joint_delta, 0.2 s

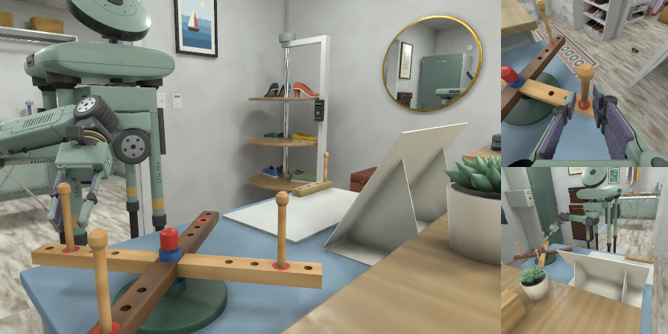R joints 100 90 -71 137 -123 85 68, 648 -268 130, 64 -42 -65, -54 -84 1, 29. Torso joints 592. Base. Camera 1254 -393 315, -74 64 -19, 65 76 0

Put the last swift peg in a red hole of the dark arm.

R494520536543543517524505 T501 B500500500
